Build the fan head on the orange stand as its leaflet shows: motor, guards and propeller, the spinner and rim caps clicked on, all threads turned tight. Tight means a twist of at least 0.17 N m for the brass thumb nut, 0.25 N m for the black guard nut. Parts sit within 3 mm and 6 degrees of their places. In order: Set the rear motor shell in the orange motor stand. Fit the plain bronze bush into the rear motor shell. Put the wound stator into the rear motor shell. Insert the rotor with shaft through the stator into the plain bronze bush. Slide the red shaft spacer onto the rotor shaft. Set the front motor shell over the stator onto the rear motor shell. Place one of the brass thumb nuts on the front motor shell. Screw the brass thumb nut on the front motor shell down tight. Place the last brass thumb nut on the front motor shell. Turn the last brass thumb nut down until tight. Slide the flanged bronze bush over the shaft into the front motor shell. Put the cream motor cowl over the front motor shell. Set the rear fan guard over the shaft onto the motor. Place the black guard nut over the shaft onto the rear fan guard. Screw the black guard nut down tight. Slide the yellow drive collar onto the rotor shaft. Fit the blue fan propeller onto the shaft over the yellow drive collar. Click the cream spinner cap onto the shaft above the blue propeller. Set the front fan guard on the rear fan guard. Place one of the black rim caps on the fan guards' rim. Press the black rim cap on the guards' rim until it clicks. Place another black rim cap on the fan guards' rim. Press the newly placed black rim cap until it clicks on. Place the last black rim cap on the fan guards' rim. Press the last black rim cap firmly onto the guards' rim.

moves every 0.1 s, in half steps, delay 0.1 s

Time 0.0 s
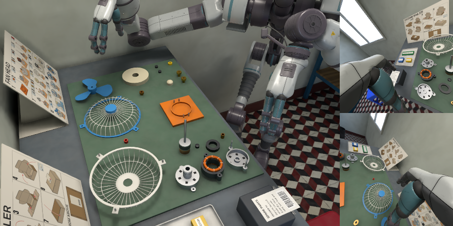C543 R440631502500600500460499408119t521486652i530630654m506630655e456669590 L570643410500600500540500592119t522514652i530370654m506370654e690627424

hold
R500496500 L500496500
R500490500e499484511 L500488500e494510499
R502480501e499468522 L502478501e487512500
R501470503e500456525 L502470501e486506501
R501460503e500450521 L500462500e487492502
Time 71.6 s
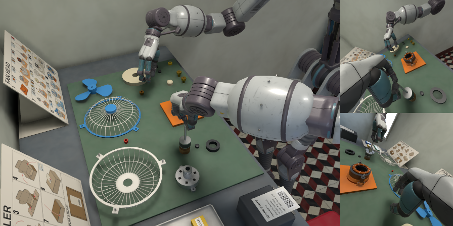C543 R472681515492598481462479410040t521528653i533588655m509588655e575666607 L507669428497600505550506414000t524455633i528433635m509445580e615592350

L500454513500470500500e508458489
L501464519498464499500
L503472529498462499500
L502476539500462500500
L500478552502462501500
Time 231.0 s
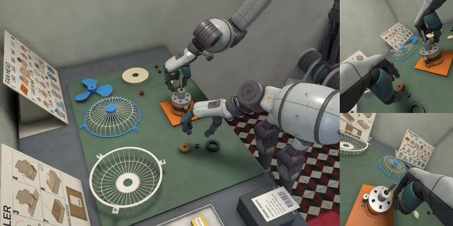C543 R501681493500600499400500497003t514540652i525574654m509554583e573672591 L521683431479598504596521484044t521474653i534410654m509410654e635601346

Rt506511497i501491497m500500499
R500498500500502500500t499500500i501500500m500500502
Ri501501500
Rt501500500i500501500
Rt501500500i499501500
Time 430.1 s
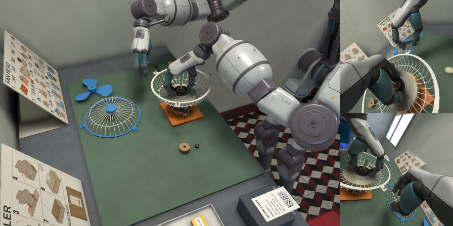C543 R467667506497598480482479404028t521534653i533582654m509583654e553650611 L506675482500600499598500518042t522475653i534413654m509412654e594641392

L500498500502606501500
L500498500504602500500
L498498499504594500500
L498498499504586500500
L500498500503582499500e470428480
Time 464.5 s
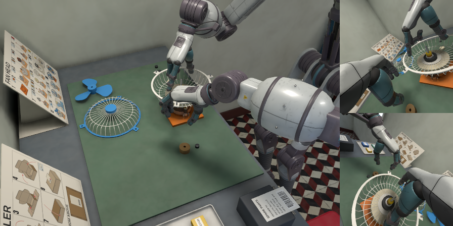C543 R504662483501600500439500421084t523488652i522629653m509555593e561665593 L504669435481598509589521460058t521482653i534403655m509403655e629612351

hold
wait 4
R497498501i499496501
R486490506t500503501i499490502
R468482513t500507502i500487502
R443482522500502500500t500510501i500487501
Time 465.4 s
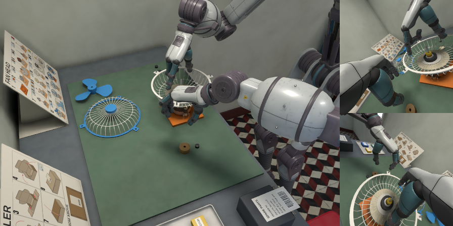C543 R503660483501600500439500421080t521488652i521622654m509555593e560664593 L504669435481598509589521460058t521482653i534403655m509403655e629612351

R420486532500506500500t500511501i500489500e474482502
R402494539500506500500t500510500i500490500e473480504
R395502539500506500500t500509500i500490500e473478504
R392506542499506502500t500509500i500489500e470478505
R392508542499508502500t500509500i500490500e471478503
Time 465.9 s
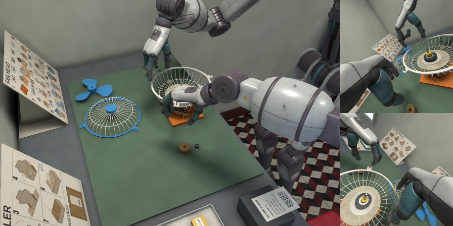C543 R480659491501600500436501423055t522504654i521604655m509555593e553659594 L504669435481598509589521460058t521482653i534403655m509403655e629612351

R393512543501508503500t500509500i500496500e470478500
R392510542501506503500t500509500i500497500e471476496
R394516541501506503500t500509500
R394518541499506502500t500500499i500495499
R394520541499508502500t500498500i500499500
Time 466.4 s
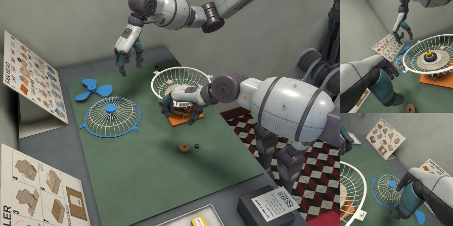C543 R453662501501600500432501427037t521517654i521596655m509555593e545653593 L504669435481598509589521460058t521482653i534403655m509403655e629612351

R394522541501508503500t500501500i500501500
R395526539501506503500t500502500i501500500
R395528539501506503500t500508499i501494499m500500498
R397532540501506503500t500502500i500501500m499500500
R400536539501506503500t500501500m500500501
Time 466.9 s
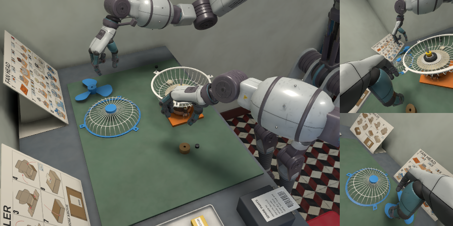C543 R425668511502600499428501431033t521520653i522592654m509555592e536646588 L504669435481598509589521460058t521482653i534403655m509403655e629612351

R408542537501506503500
R420544530501506503500
R444542520
R467534512
R486522504
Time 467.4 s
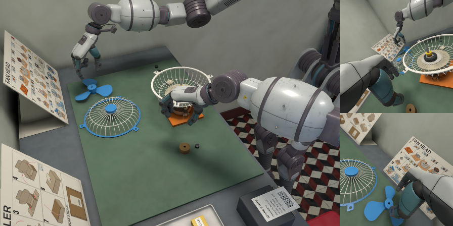C543 R406678519502600499425501434035t521520653i522596655m509555593e527639579 L504669435481598509589521460058t521482653i534403655m509403655e629612351

R497508501501502503500
hold
hold
R501514498
R501528498
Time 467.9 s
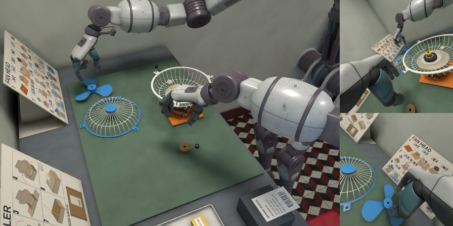C543 R405680519501600500425500434035t521520653i522596655m509555593e527639578 L504669435481598509589521460058t521482653i534403655m509403655e629612351

R501546498
R501550498
R501550498
R502546501
R500538500
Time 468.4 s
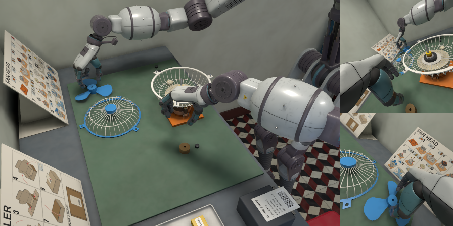C543 R405691518501600500425500434035t521520653i522596655m509555593e528642576 L504669435481598509589521460058t521482653i534403655m509403655e629612351

R500530500
R501516498
hold
hold
Rt500502500i500498500
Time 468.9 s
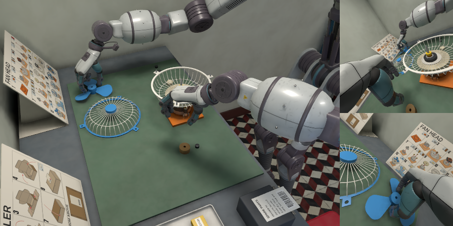C543 R405696518501600500425500434035t521520653i522596655m509555593e529643575 L504669435481598509589521460058t521482653i534403655m509403655e629612351

Rt500505500i500495500
hold
Rt500505500i500495500
Rt500504500i501495500
Rt500504500i501495500
Rt500504500i501495500
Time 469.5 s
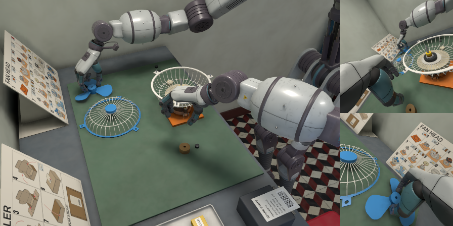C543 R405696518501600500425500434026t522525653i522590655m509555593e529643575 L504669435481598509589521460058t521482653i534403655m509403655e629612351

Rt500504500i500495500
Rt500504500i500495500
Rt499505500i500495500
Rt500503499i500497499
Rt500509498i501491498m500500497
Rt501516496i502484496m500499496
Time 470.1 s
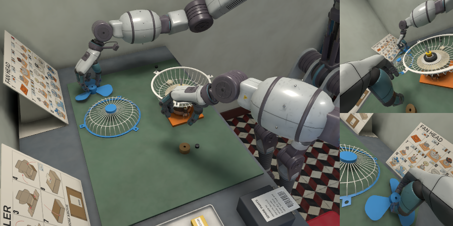C543 R405696518501600500425500434019t521530654i523584655m509555593e529643575 L504669435481598509589521460058t521482653i534403655m509403655e629612351

Rt502517496i503483496
Rt502518496i503482496m500500496
Rm500500496
Ri502483495m500500496
Rm500500496
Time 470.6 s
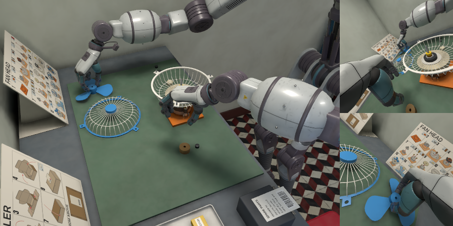C543 R405696518501600500425500434017t521531653i523583655m509554587e529643575 L504669435481598509589521460058t521482653i534403655m509403655e629612351

hold
R500498500m500500496
R500484500
R503464499m500500497
R509436496
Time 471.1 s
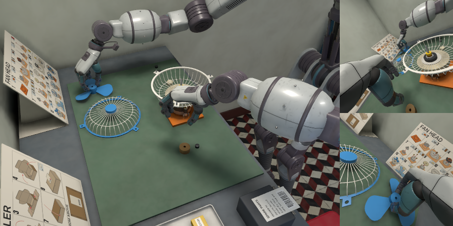C543 R405695518501600500425500434017t521531653i523582655m509554581e529643575 L504669435481598509589521460058t521482653i534403655m509403655e629612351

R521420491m500501498
R540412485
R556412480
R570420471
R578428469
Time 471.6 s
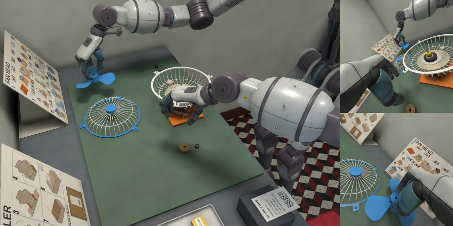C543 R412676516500600500425500434017t521531653i523582655m509555579e531643582 L504669435481598509589521460058t521482653i534403655m509403655e629612351

R586440466
R591448465
R595456462
R598458461499500497500
R599464460
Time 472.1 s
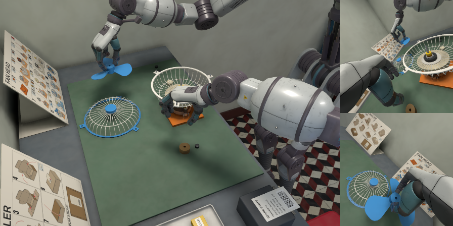C543 R434660508499600500424499435017t521531653i523582655m509555579e538648589 L504669435481598509589521460058t521482653i534403655m509403655e629612351

R600468461
R601472459
R601476459
R601480459501502498500
R603482460
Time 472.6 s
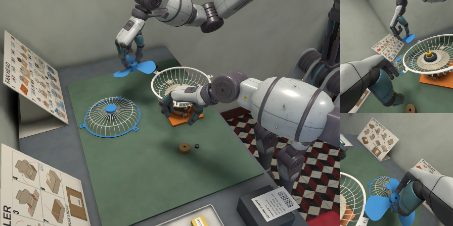C543 R460652498499600499424499435017t521531653i523582655m509555579e544653592 L504669435481598509589521460058t521482653i534403655m509403655e629612351

R603484460
R604488458
R604492458e522528476
R604496458
R598500461
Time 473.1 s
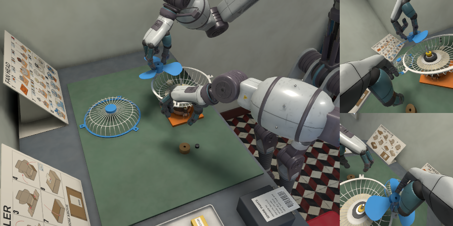C543 R486648489499600500423499436017t521531653i523582655m509555579e550659589 L504669435481598509589521460058t521482653i534403655m509403655e629612351

R584504466499500497500
R561516476
R535522485
R514514494
R503506499
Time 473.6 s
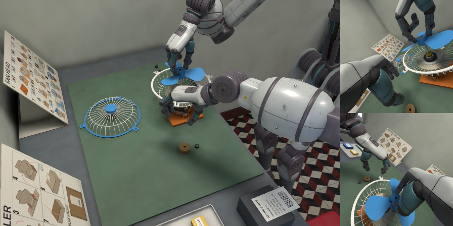C543 R505651482500600499423500436017t521531653i523582655m509555579e556665586 L504669435481598509589521460058t521482653i534403655m509403655e629612351

hold
hold
R502508501501500498500
R501516503
R501522503
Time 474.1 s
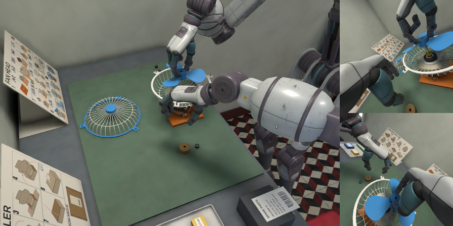C543 R505652482501600500423500436017t521531653i523582655m509555579e557665586 L504669435481598509589521460058t521482653i534403655m509403655e629612351

R499520502
R500514500
hold
hold
hold
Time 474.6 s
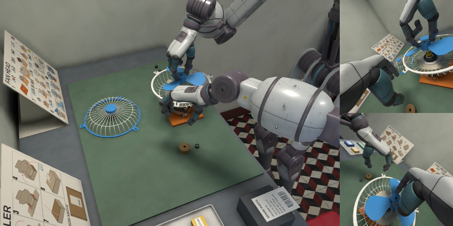C543 R505656482501600500423501436017t521531653i523582655m509555579e559666588 L504669435481598509589521460058t521482653i534403655m509403655e629612351

hold
R500504500499500502500
R500510500
R502520501501500503500
R500524500
R500526500t503519496m500501500
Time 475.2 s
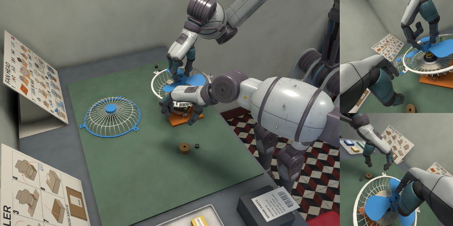C543 R505659482500600500423500436017t521531653i523582655m509555579e561666589 L504669435481598509589521460058t521482653i534403655m509403655e629612351

R500522500
R500514500
hold
R500500500
hold
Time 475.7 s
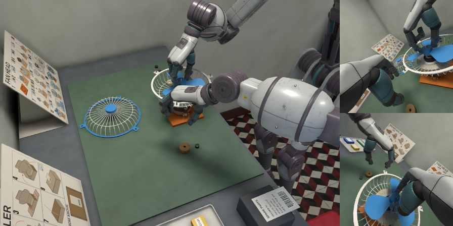C543 R505663482499600500423500436018t522531653i523583655m509556579e563667590 L504669435481598509589521460058t521482653i534403655m509403655e629612351

hold
Rt501514497i502487497
Rt500505499i500496499
Rt500499500i500501500
hold
Rt500499500
Rt500499500i500500499
Rt500497500i499502500
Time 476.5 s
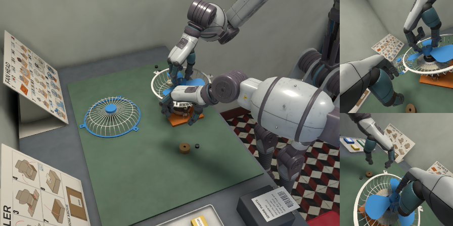C543 R505663482499600500423500436020t522530654i523585655m509556579e563667590 L504669435481598509589521460058t521482653i534403655m509403655e629612351

Rt500494500i499507500m500499504
Rt500492500i499510500m500498508
Rt499494500i499507500m500498509
Rt499497500m500499508
Rm500500506
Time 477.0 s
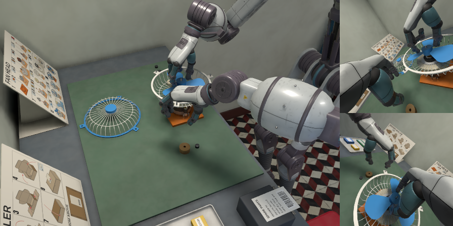C543 R505663482499600500423500436032t522522654i521594655m509554586e563667590 L504669435481598509589521460058t521482653i534403655m509403655e629612351

hold
hold
Rt500501500m499500501
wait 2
R500490500
R500482500
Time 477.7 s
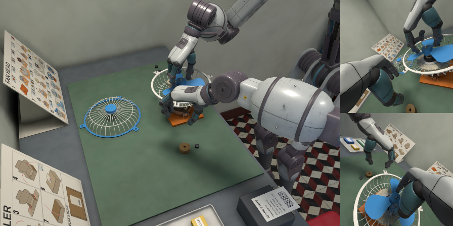C543 R505663482499600500423500436032t521522654i521595655m508554592e563667590 L504669435481598509589521460058t521482653i534403655m509403655e629612351

R500478500
R500480500
hold
hold
hold
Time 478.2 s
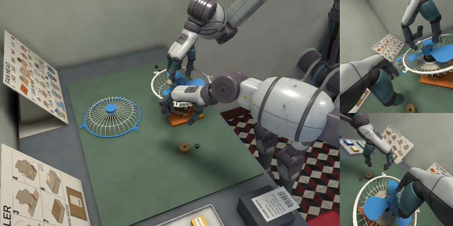C543 R505658482499600500423499436032t521522654i521595655m508554592e561666589 L504669435481598509589521460058t521482653i534403655m509403655e629612351

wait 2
Rt500496501i500505501
Rt500485501i500516501
Rt500474500i500527499
Rt500471498i500527498
Rt500478497i500518497
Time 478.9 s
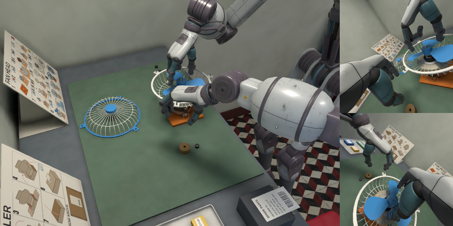C543 R505658482499600500423500436062t521502655i521616655m508554592e561666589 L504669435481598509589521460058t521482653i534403655m509403655e629612351

Ri500509498
hold
hold
hold
R498490512500502500500t500501501i500498501
R495482527500506500500t500505502i500495502
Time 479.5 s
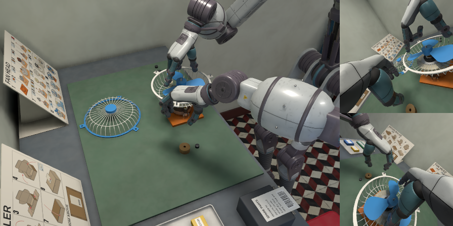C543 R505658482499600500423500436085t521486652i521630653m508554592e561666589 L504669435481598509589521460058t521482653i534403655m509403655e629612351

R489482551500512500500t500508501i500492502
R485490571500518500500t500511501i500490501
R483498584500520500500t500511500i500490500
R482506588501522498500i500490500
R481514587501522498500t500504499i500490500
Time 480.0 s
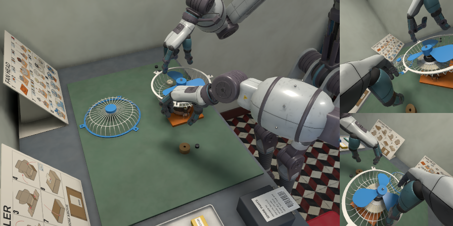C543 R502656498499600500416499447064t522500655i521616655m508554593e564665598 L504669435481598509589521460058t521482653i534403655m509403655e629612351

R482520585500522500500t500502499i500490500
R484528582500520500500t500505500i500489494
R484536582502520501500t500509500i502489488
R485544576502520501500t500509498i503490484
R486554569502518501500t500509494i503492487
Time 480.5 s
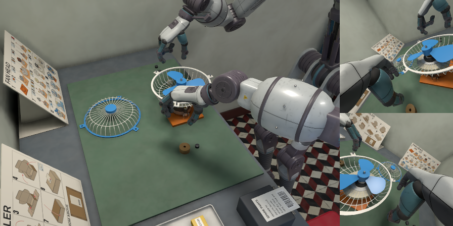C543 R497662519500600499407500463047t522508654i523597646m508554593e575663613 L504669435481598509589521460058t521482653i534403655m509403655e629612351

R488566557501514498500t501509487i501497492
R491574547500512500500t502510483i500498497
R494578533500508500500t501507488
R498578517502504501500t501504492i500499500
R499562506t500501500
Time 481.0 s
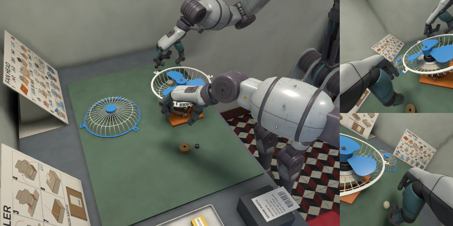C543 R494680532501600499404501473029t524523636i525591635m508554593e590663621 L504669435481598509589521460058t521482653i534403655m509403655e629612351

R499544502t500502501i500496499m501500499
R500522500t500500499i500500499m500501500
Rt500500499i500500499
Rt501501498i500502501m500500501
R500500500i500501501
